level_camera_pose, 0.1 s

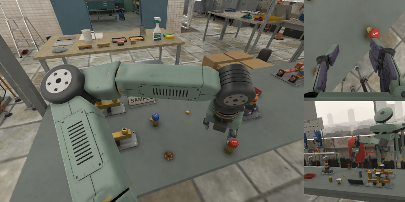R 234 388 303, 27 93 27, 85 -10 -51, 64. Base. Head -7 40. Camera 537, 0 65 76, 100 0 0
R558597326527593527585490449064 B500500500 E500500

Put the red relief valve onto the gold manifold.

R568597322532590530593476474064 E501500
